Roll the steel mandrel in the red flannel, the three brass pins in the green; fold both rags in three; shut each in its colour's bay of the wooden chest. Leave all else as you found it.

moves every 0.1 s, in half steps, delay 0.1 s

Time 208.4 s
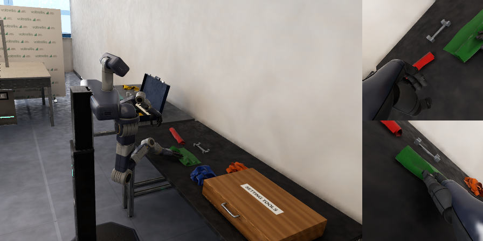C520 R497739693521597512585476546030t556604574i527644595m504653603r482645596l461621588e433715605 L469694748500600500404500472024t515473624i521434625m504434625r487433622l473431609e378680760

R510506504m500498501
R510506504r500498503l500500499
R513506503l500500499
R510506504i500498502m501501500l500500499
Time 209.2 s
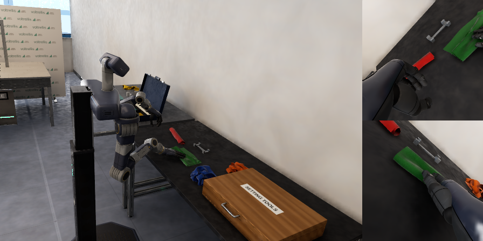C520 R501739695521597511586476546029t556604574i527643598m505652604r482644599l461622587e430714610 L469694748500600500404500472024t515473624i521434625m504434625r487433622l473431609e378680760

R500496497500500500500m500501499l499501496
R497488497i500499500m500501499l499503493
R493482496503498500500r499501499l500502497
R490478494505498497500i500501499l500502500e516502479
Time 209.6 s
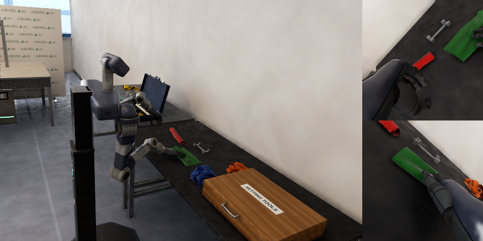C520 R501738695522597511585475546029t556604574i527642598m505653602r483644599l459624581e431715609 L469694748500600500404500472024t515473624i521434625m504434625r487433622l473431609e378680760

R488486489507500493500i500502499l500501500e526504464
R487498488508500488500l500498503e533504451
R485506490508500485500l501497503
R488510489508500485500
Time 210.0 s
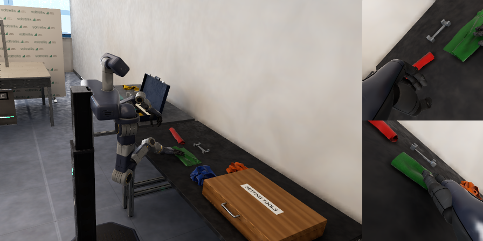C520 R499736694529594516583467545030t556604574i527644597m505654602r482645597l460624583e437715599 L469694748500600500404500472024t515473624i521434625m504434625r487433622l473431609e378680760

R490514494506500490500
R496516496
R499514499
hold
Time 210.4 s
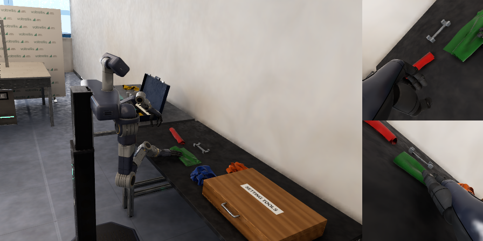C520 R497739693534592519581460543030t556604574i527644597m505654602r482645597l460623585e441715595 L469694748500600500404500472024t515473624i521434625m504434625r487433622l473431609e378680760

hold
hold
hold
R498502496
hold
